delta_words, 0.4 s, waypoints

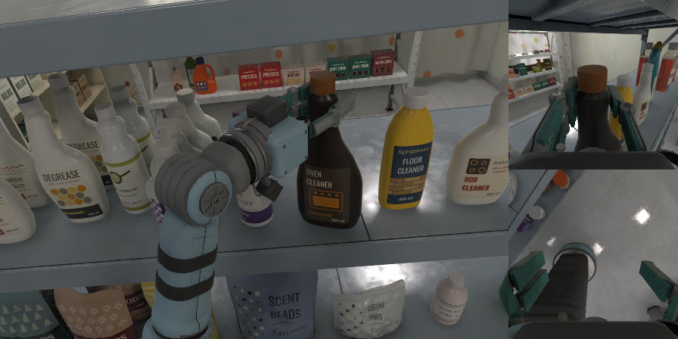R 327 453 132, 0 100 0, 71 0 -71, 120. L 76 219 447, 70 0 71, 71 2 -70, 39. Camera 438, -7 58 81, 99 11 0

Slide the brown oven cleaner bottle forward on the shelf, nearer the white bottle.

R near 1 tipaway 0 L down 6 near 2 tipaway 0 close 9
